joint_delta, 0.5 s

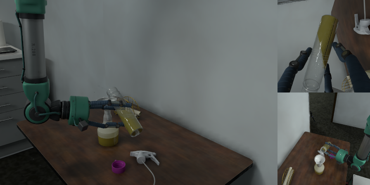R joints -7 21 53 109 29 -83 -120, 686 -65 925, 91 -38 -17, -33 -43 -84, 70. Torso joints 148. Camera 173 -747 1308, 61 72 -34, 77 -64 1

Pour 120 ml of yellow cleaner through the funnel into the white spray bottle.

R500500500500500500499494
